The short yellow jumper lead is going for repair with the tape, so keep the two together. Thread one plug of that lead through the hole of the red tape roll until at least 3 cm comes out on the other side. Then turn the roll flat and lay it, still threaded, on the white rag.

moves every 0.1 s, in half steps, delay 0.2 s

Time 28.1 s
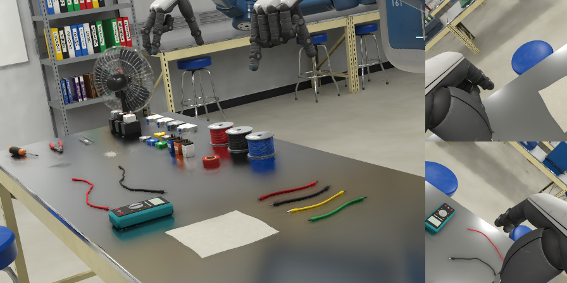C514 R467550762501600501413501451136t521484675i534648677m509649678r486557594l469555585e530539870 L534550624500600500587500550097t521516675i522357678m509438606r486443594l470444585e651545601

R507534519t500509502i500491501m500491500 L500540514501522501500t500491501i500507500
R507540524t500511501i500491500m500489500 L498548518501528501500t500489501i500506499
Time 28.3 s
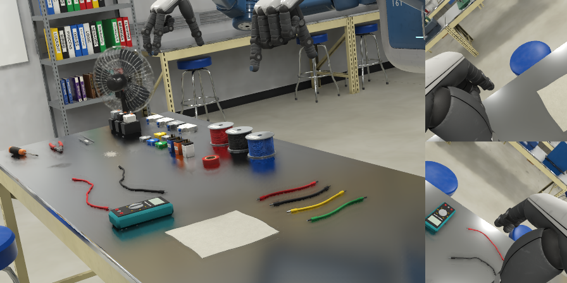C514 R467552763501600501413501451136t521485675i534646678m509648678r486557594l469555585e531539871 L534552624500600500589500546095t522515675i521360679m509438606r486443594l470444585e652545601

R506550530497500500500t500510500m500489500 L498556521501532501500t500488501i500505498
R508556531t500509499i500495499m500489500 L500562525501536501500i500506499
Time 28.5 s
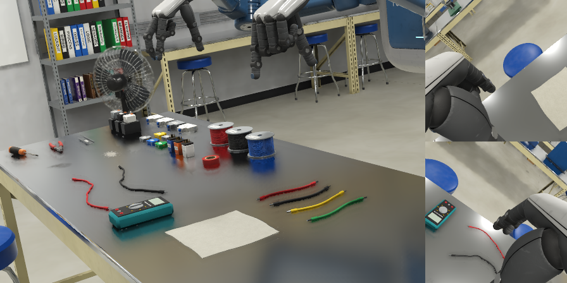C514 R468556765501600501413501451127t522492677i534639680m509642678r486557594l469555585e532540873 L534557626500600500592500538087t521510676i522365680m509438606r486443594l470444585e653548601

R509562536t500509499i500493499m500489500 L501564524501536501500t500496499i500507500
R511564537499500499500t500510500i500490500m500489500 L498564524501536501500t500494499i500509500
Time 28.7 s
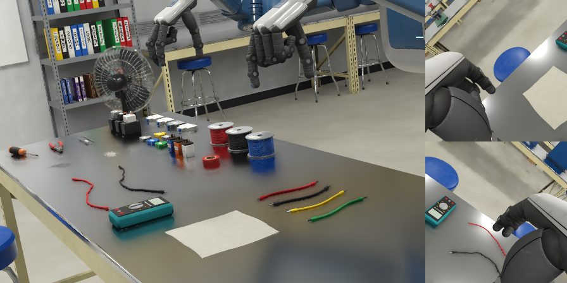C514 R468562768501600500413501451115t522498677i534635679m509635678r486557594l469555585e535542878 L533563629500600500597500526076t522501678i522369678m509438606r486443594l470444585e655552601

R509564536t500510500i500490500m500495500 L498566524501536501500t500492500i500511500
R509564536t500505500i500495500m500495500 L498566524501536501500t500490500i500511500
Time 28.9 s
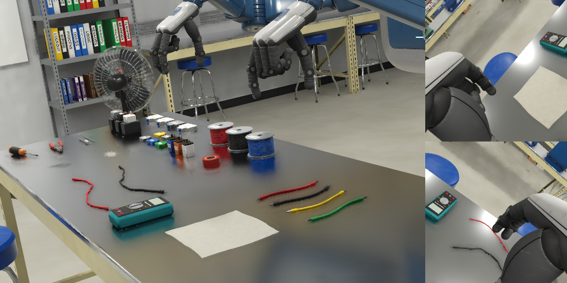C514 R469569772501600500413500451103t522504676i534630678m509628678r486557594l469555585e538543883 L533570632500600500599500513072t522499677i522373678m509438606r486443594l470444585e657556601

R509566536497500500500t500504500i500496500m500496500 L498566524501536501500t500490500i500511496
R508564537t500501500i500500499m500498500 L498564524501536501500t500490500i500511489e500526508
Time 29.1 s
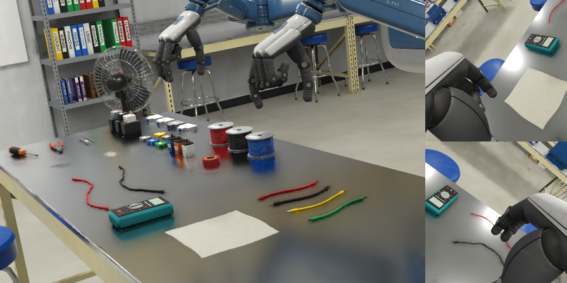C514 R470576776501600499413501451092t522510677i534624678m509624678r486557594l469555585e542544888 L532578634500600500600500499063t522494677i522380678m509438606r486443594l470444585e659559602

R509564536t500509500i500496500m500496500r500501497l501501497 L498564524501536501500t500491499i501510483
R509564536499502499500t500501500i500498500m500499500r500501500l501500500 L500564523501536501500t500491495i502509483
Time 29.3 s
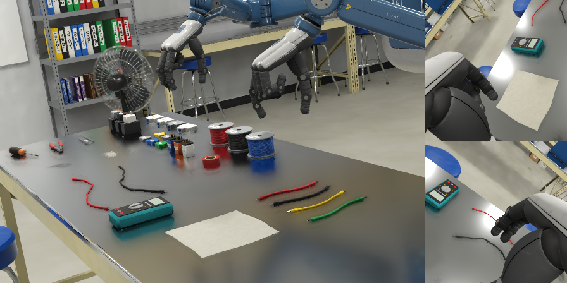C514 R470584780501600499413500450089t522512677i534622678m509621678r486557594l469555585e546544893 L531585637500600499599500485053t522487677i522388676m509438606r486443594l470444585e660563603

R509564536t500505500i500496500m500497500r500500499l501500499 L500566523503536500500t500490488i502509489
R509564536497500500500t499496500i501500500m500501500r500500502l500500501 L498564524503536500500t501490482i501509495
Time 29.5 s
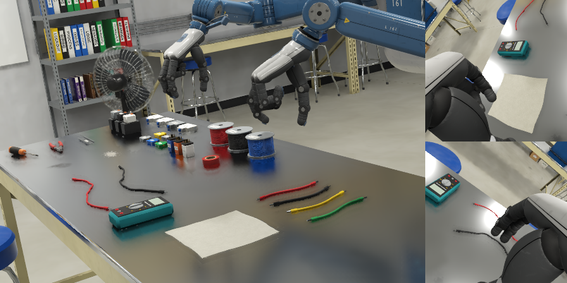C514 R471591784501600498413500451083t522515677i534621678m509620678r486557593l470556584e550544897 L531592640500600499596500471043t522481676i522396664m509438606r486443594l470444585e660565603

R511564534i500501500 L498564524501536501500t500494486i501510499
R511564537t500497500i500501500r500500501 L498564524501536501500t501495489i501505500
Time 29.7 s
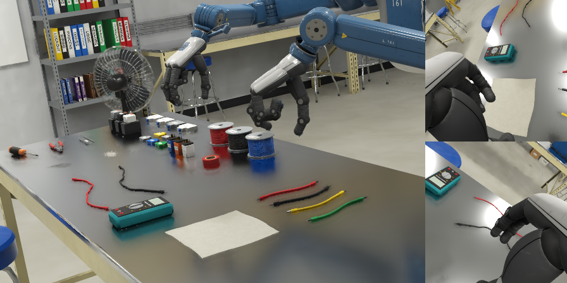C514 R472598788502600498413501451082t522516677i533619678m509619678r486557593l470555584e553543900 L530599642500600500591500458033t522474669i524401657m509438606r486443594l470444585e659568605

R511564537t500499500 L498564524500536500500t501494495i501505500
R509564536497500500500 L498564524500536500500t501491497i500503500
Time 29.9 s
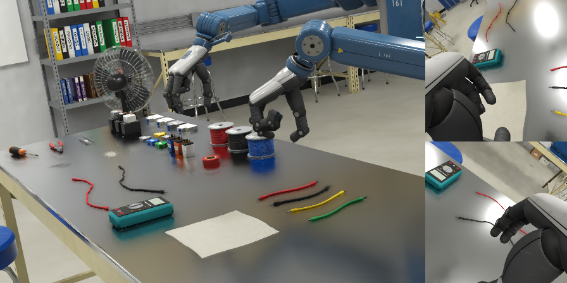C514 R472606791502600497413500451085t521513677i534620678m509620678r486557594l470556584e556542904 L529607645500600500584500446026t523470659i524407657m509438605r486443594l470444585e658571607

R508564537 L497564525500536500500t501490499
R508564537 L498564524500536500500
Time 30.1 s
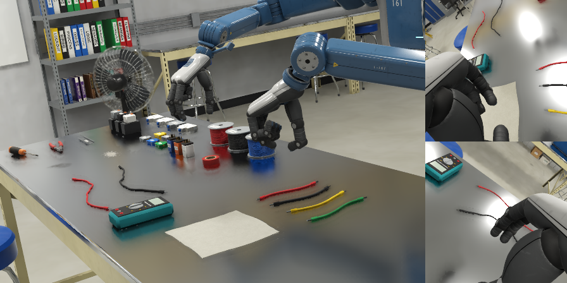C514 R473613795502600496413500451085t521513677i534620678m509620678r486557594l470556584e558541906 L529614648500600500576500435021t523466655i525409657m509438605r486443594l470444585e656574609

R511564537499500499500 L498566527501536501500t501497500
R511562537 L498568530501536501500t501499500
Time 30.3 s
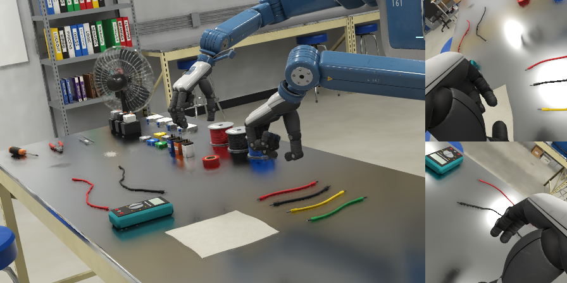C514 R473621800503600495413500450085t521513677i534620678m509620678r486557594l470556584e561541908 L528621651500600500566500425014t524460655i525410657m509438605r486443594l470444585e653577612

R509560538 L495570532500536500500t500499500e453516537
R511556537 L494572537499536499500t500501499i500502499
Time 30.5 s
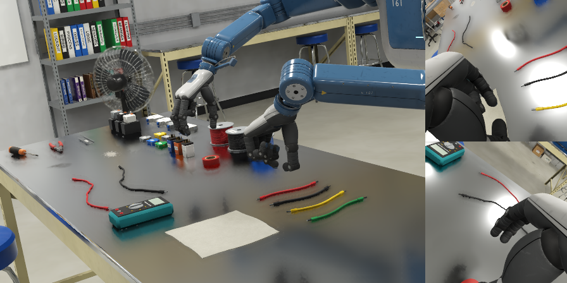C514 R474628804503600495413500450085t521513677i534620678m509620678r486557594l470556584e562540910 L528629654500600501555501416012t524458655i525410657m509439605r486443594l470444585e649580615

R509546533499502501500 L494570537500532500500t500498498i501504498m500500498r500500498l500500498
R509538527 L495564535500528500500t500499500i500501500m500499500r499500500l500501500
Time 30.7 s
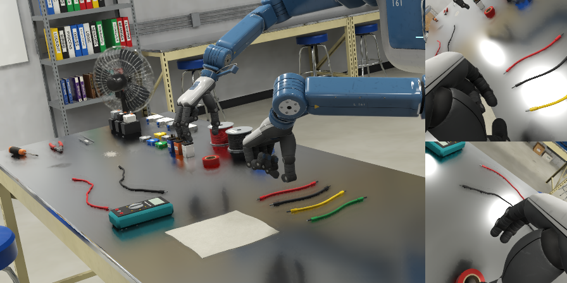C514 R475635808504600495413501450085t521513677i534620678m509620678r486557594l470556584e564540911 L527637657500600501542501409012t524458655i525410657m509439605r486443594l470444585e645582618

R508530520 L498550530499522501500t500497500i500502500m500500499r500500499l500500499
R505520514 L500534523499516501500t500499501i500498501m500500502r500500501l501500501
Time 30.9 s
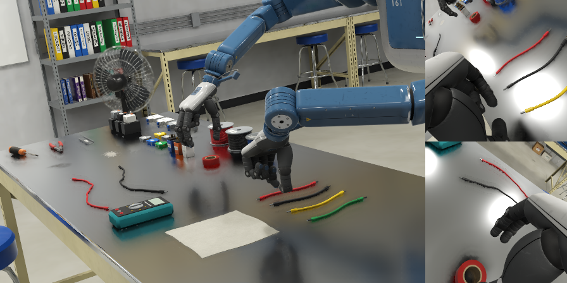C514 R476640811503600494413500451085t521513677i534620678m509620678r486557594l470556584e565539912 L526645661500600501531501405010t524457654i525412656m509439604r486443593l470444584e640584623

L501516510i500499500m500500501
R504500501 L503504503500502500500
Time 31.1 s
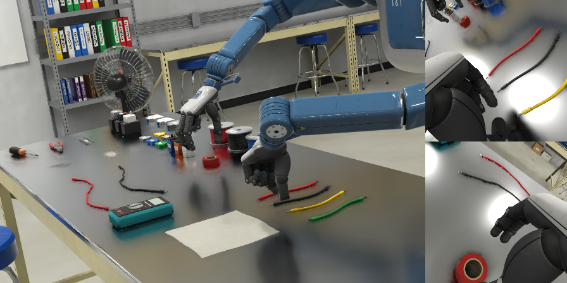C514 R476643813503600494413500451085t521513677i534620678m509620678r486557594l470556584e565539912 L525650665500600500524500403009t524456654i525412656m509438604r486443593l469445584e637586626

hold
hold
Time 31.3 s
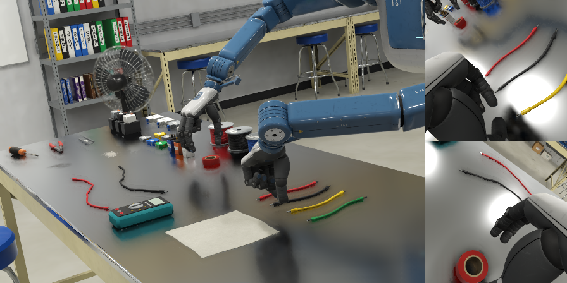C514 R476644814503600494413500451085t521513677i534620678m509620678r486557594l470556584e566539912 L525652665500600500522500402010t524456655i525411657m509438605r486443594l470444585e636587628

hold
hold
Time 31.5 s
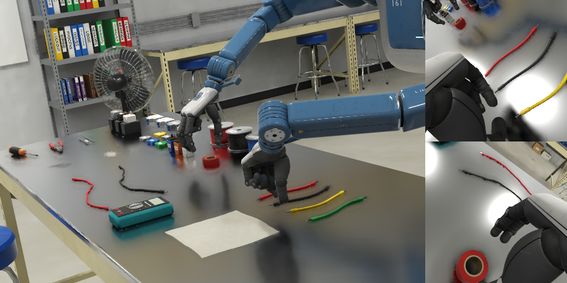C514 R476644814503600494413500451085t521513677i534620678m509620678r486557594l470556584e566539912 L525652665500600500522500402010t524456655i525411656m509438605r486443594l470444585e635587628

R504494499 L503496500
L504494499
R504494499
hold
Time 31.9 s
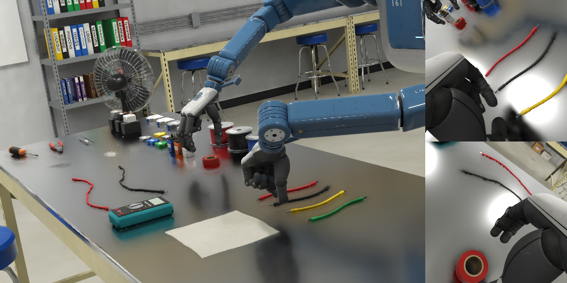C514 R476644814503600494413500451085t521513677i534620678m509620678r486557594l470556584e566539912 L525652666500600500522500402010t524456655i525411656m509438605r486443594l470444585e635587628

R503496497
hold
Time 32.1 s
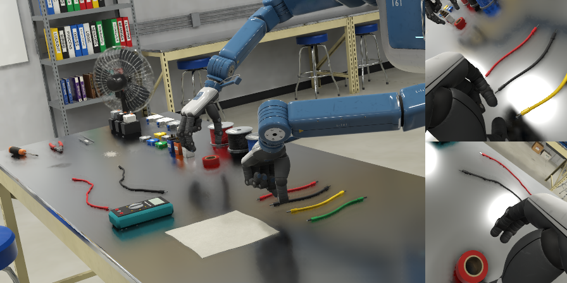C514 R476644814503600494413500451085t521513677i534620678m509620678r486557594l470556584e566539912 L525651665500600500522500402010t524456655i525411656m509438605r486443594l470444585e636587628

R507504496 L510504502
R514516495500498500500 L520510503500504500500
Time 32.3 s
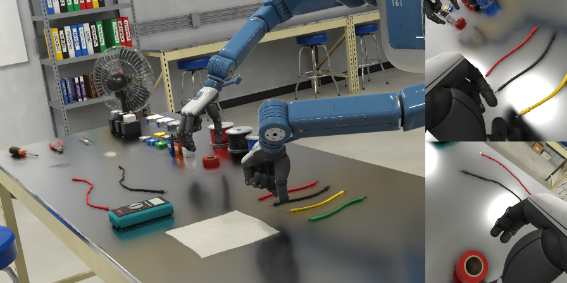C514 R476644814503600494413500451085t521513677i534620678m509620678r486557594l470556584e566539912 L525651665500600500522500402010t524456655i525411656m509438605r486443594l470444585e636587628

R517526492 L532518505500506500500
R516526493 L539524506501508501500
